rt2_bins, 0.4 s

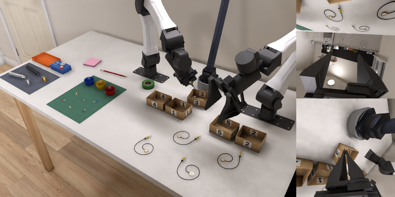R 109 -33 76, -32 37 -87, -71 52 48, 6. L 315 184 139, 78 -43 -45, 49 87 1, 75. Camera 1007 500 773, -60 -53 -60, -62 78 -7

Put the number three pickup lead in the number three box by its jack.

0 132 149 119 127 118 151 255 128 128 128 128 128 128 0
